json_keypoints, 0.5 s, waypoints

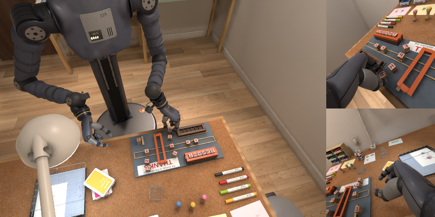R 439 -149 124, 54 61 -57, 75 -66 0, 15, tips 15 26 124, 15 67 125, 6 43 74, -10 40 66, -21 39 60. L 479 137 37, 17 -17 -97, -72 -69 0, 6, tips 15 -32 124, 15 -62 125, 6 -44 74, -10 -40 66, -21 -39 60. Base. Camera 864 -123 811, -53 30 -79, 49 87 0
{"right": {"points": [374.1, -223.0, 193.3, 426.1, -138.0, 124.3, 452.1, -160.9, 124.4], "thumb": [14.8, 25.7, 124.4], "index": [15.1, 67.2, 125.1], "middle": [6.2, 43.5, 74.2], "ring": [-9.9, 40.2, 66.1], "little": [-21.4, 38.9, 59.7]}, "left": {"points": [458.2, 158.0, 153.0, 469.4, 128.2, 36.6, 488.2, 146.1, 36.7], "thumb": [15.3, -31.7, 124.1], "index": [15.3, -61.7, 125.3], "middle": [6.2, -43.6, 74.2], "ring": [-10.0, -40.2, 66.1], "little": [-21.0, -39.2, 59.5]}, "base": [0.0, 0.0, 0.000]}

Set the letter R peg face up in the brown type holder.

{"right": {"points": [374.1, -222.8, 193.4, 426.3, -137.9, 124.4, 452.0, -160.6, 124.5], "thumb": [14.7, 26.1, 124.1], "index": [14.8, 67.7, 125.2], "middle": [6.1, 43.4, 74.2], "ring": [-9.9, 40.2, 65.8], "little": [-21.0, 39.7, 59.0]}, "left": {"points": [461.5, 162.4, 174.3, 472.5, 135.0, 57.6, 488.2, 147.4, 57.9], "thumb": [16.3, -46.3, 119.1], "index": [17.3, -47.7, 120.3], "middle": [6.3, -43.9, 68.3], "ring": [-9.9, -40.1, 60.9], "little": [-20.1, -39.2, 54.4]}}
